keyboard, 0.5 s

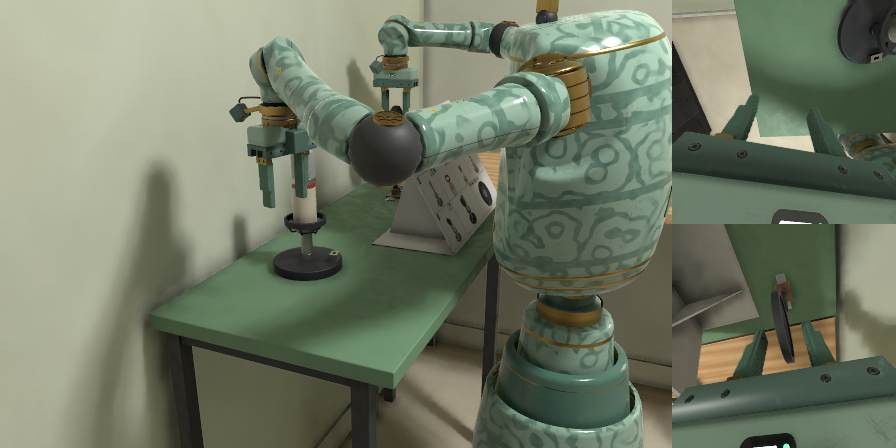R 151 299 1740, 0 100 1, -89 0 46, 45. L -94 306 1035, -1 100 0, 68 1 73, 62. Base. Camera 528, -1 33 94, 100 3 0

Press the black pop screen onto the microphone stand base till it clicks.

R> f9
